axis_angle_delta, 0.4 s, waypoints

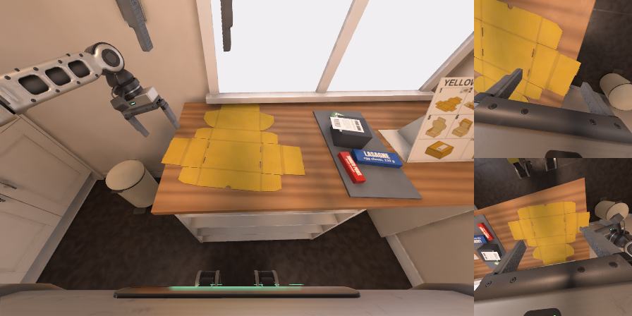R 396 75 1231, 0 0 -100, 0 100 0, 110. L 511 252 957, -7 -28 -96, -1 96 -28, 110. Base. Head 0 52. Camera 115 0 1307, 62 0 -79, 0 -100 0

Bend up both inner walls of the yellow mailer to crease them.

right position: 0.0 0.0 0.0
left position: 3.8 -1.3 0.7; rotation: 0.87 -0.33 -0.36 15.2
